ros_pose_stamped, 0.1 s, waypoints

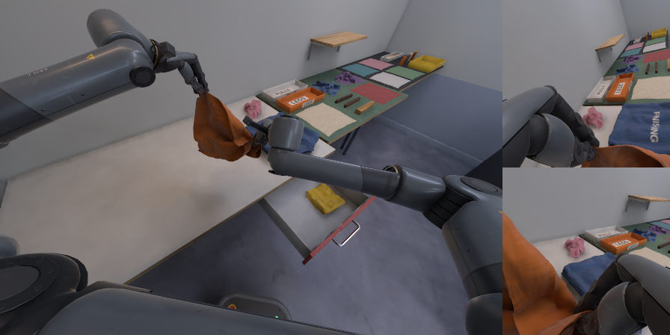R 598 65 1043, 18 48 -86, 98 -20 9, 0, tips 14 37 124, 24 48 124, 6 50 125, -13 47 121. L 618 232 1206, 22 -32 -92, -96 7 -25, 0, tips 14 -43 123, 24 -49 125, 6 -53 125, -13 -48 121. Base. Head 9 49. Camera 128 11 1437, 65 10 -75, 15 -99 0
right_pose: {position: {x: 0.5983, y: 0.0652, z: 1.0431}, orientation: {x: -0.739, y: -0.620, z: -0.230, w: 0.129}}
right_gripper: {position: 0.0000}
right_thumb: {thumb_x: 0.0144, thumb_y: 0.0375, thumb_z: 0.1237}
right_index: {index_x: 0.0236, index_y: 0.0483, index_z: 0.1242}
right_middle: {middle_x: 0.0056, middle_y: 0.0502, middle_z: 0.1255}
right_ring: {ring_x: -0.0126, ring_y: 0.0473, ring_z: 0.1213}
left_pose: {position: {x: 0.6183, y: 0.2322, z: 1.2064}, orientation: {x: 0.651, y: -0.733, z: 0.195, w: 0.026}}
left_gripper: {position: 0.0000}
left_thumb: {thumb_x: 0.0141, thumb_y: -0.0432, thumb_z: 0.1233}
left_index: {index_x: 0.0237, index_y: -0.0495, index_z: 0.1246}
left_middle: {middle_x: 0.0056, middle_y: -0.0535, middle_z: 0.1253}
left_ring: {ring_x: -0.0126, ring_y: -0.0477, ring_z: 0.1212}
base: {forward: 0.0000, left: 0.0000, turn_left: 0.000}
head: {pan: 0.150, tilt: 0.849}

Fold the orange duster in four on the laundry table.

right_pose: {position: {x: 0.5982, y: 0.0665, z: 1.0441}, orientation: {x: -0.740, y: -0.620, z: -0.228, w: 0.126}}
right_gripper: {position: 0.0001}
right_thumb: {thumb_x: 0.0223, thumb_y: 0.0758, thumb_z: 0.1034}
right_index: {index_x: 0.0217, index_y: 0.0260, index_z: 0.1118}
right_middle: {middle_x: 0.0056, middle_y: 0.0360, middle_z: 0.1175}
right_ring: {ring_x: -0.0122, ring_y: 0.0483, ring_z: 0.1209}
left_pose: {position: {x: 0.6178, y: 0.2339, z: 1.2058}, orientation: {x: 0.652, y: -0.732, z: 0.197, w: 0.026}}
left_thumb: {thumb_x: 0.0229, thumb_y: -0.0803, thumb_z: 0.1023}
left_index: {index_x: 0.0218, index_y: -0.0265, index_z: 0.1129}
left_middle: {middle_x: 0.0056, middle_y: -0.0402, middle_z: 0.1180}
left_ring: {ring_x: -0.0127, ring_y: -0.0485, ring_z: 0.1212}
head: {pan: 0.158, tilt: 0.843}
